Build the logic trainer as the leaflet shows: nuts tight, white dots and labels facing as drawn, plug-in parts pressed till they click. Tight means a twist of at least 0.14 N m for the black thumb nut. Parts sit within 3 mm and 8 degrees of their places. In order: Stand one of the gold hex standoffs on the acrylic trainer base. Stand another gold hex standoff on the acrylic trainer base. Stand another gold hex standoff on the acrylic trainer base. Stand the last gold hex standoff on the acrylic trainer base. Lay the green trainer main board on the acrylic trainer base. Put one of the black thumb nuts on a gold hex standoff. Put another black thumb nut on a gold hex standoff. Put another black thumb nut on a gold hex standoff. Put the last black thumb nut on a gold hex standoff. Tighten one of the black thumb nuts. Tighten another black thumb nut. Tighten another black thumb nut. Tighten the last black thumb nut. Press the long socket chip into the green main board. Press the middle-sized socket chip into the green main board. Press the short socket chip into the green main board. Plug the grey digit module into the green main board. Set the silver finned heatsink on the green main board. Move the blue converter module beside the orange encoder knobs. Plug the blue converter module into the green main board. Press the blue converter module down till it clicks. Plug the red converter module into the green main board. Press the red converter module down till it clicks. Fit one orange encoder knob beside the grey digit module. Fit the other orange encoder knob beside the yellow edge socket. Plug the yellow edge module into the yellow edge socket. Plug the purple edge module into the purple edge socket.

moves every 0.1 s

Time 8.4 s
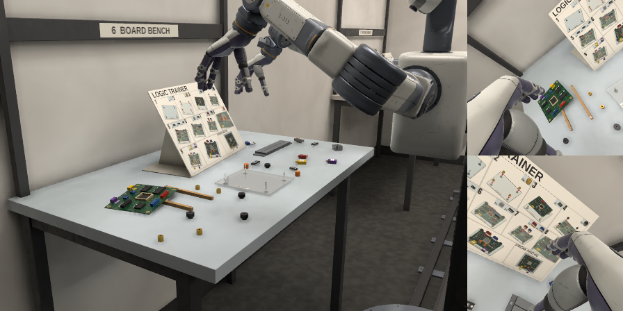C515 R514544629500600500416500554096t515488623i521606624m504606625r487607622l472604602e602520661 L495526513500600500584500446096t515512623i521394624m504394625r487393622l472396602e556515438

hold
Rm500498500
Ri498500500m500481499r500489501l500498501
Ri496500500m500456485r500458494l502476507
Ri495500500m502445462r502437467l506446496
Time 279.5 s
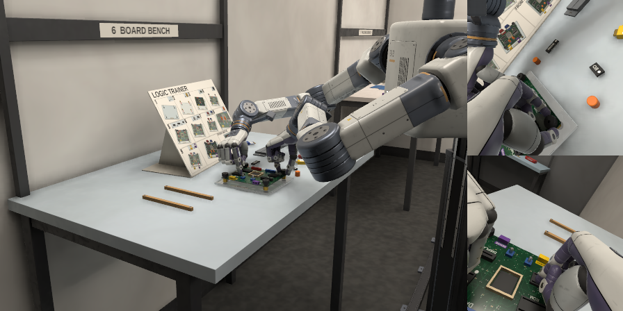C515 R502596564508593464448473419000t521543581i518542622m506543575r490540566l478539560e577554644 L536595565500600500568500427009t516470624i516439624m507455569r490458562l479460556e545554464

Ri497502500 Lt498487497i502512497
Ri497503500
Ri496504500 Lt498488497i503511496
Ri496504501 Lt498487497i504512496
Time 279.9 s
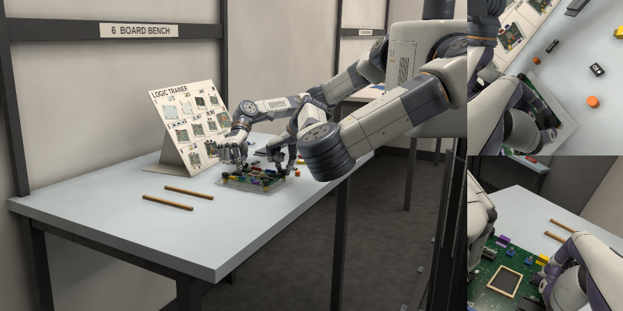C515 R502596564508593464449473419000t521543581i518543623m506543575r490540566l478539560e577554644 L536595565500600500568500427007t514469624i517440625m507455569r490458562l479460556e545554464

Ri496505501 Lt498486497
Ri495505501 Lt499485497i503512496
Ri495506501 Li502513496
Lt501485498
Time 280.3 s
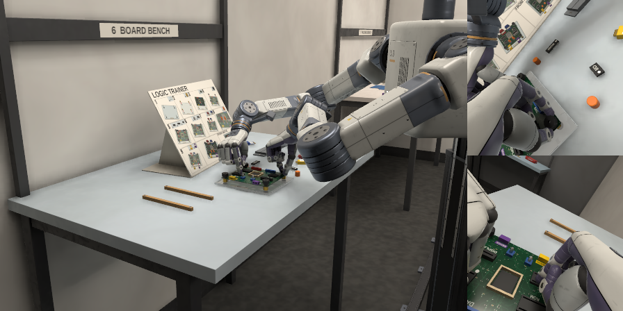C515 R502596564508593464449473419000t521543581i518543623m506543575r490540566l478539560e577554644 L536595565500600500568500427003t507466624i523442625m507455569r490458562l479460556e545554464

Ri495507501 Li500513496
Ri494507502 Lt497498500i503502500
Ri494508502 Lt496501500i505499500
Lt496503500i504498500
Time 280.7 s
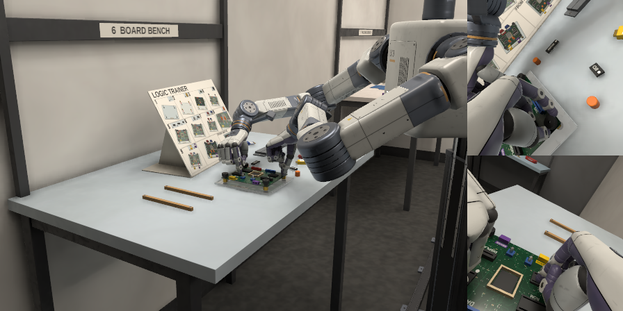C515 R502596564508593464449472419000t521544580i518544623m506543575r490540566l478539560e577554644 L536595565500600500568500427000t503464624i529443625m507455569r490458562l479460556e545554464

R501516501 Lt500505500i500496500
Ri495506501 Lt506507500i493493500
Lt512507500i488493500
Ri495506502 Lt513506500i487495500
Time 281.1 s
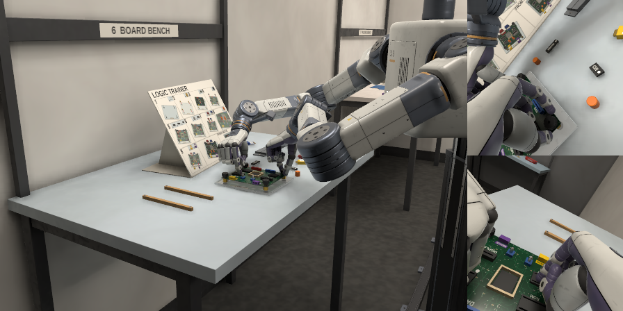C515 R502596564508593463449472419000t521544580i518545623m506543575r490540566l478539560e577554644 L536595565500600500568500427010t507471625i523436625m507455569r490458562l479460556e545554464

Ri494508502 Lt509500500i492501500
Ri494508502 Lt505493499i498508499
Ri495506501 Lt502487497i501514497
Ri494507502 Lt499487497i502513497
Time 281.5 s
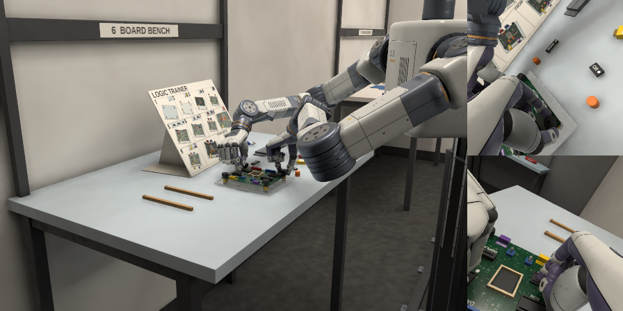C515 R502596564508593463449472419000t521544580i518545623m506543575r490540566l478539560e577554644 L536595565500600500568500427008t516470624i516440625m507455569r490458562l479460556e545554464

Lt498487497
Ri496504502 Li503511496
Lt498487497
Ri496503501 Lt497486497i503512496
